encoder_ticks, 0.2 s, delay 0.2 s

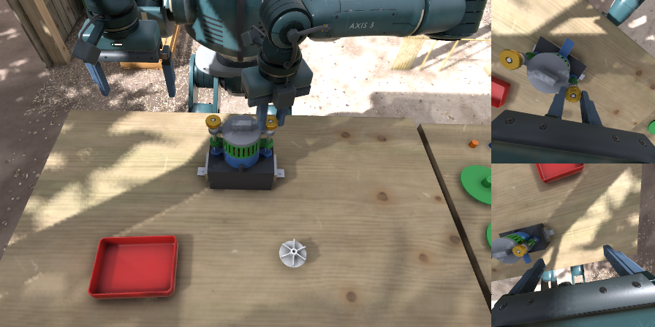R joints 135 45 -106 109 -55 97 -119, 374 -183 244, 0 0 -100, 0 -100 0, 110. L joints 116 27 -93 103 115 -93 -85, 393 63 186, -1 -1 -100, -32 95 0, 27. Torso joints 267. Base. Camera 822 7 640, -58 1 -81, -1 100 2
3588,2562,847,3284,1424,3151,697,110,3368,2351,992,3217,3360,986,1082,27,267,0,0,2048

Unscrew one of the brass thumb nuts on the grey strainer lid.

3588,2562,847,3284,1424,3151,697,110,3443,2341,904,3217,3410,1043,1686,18,267,0,0,2048
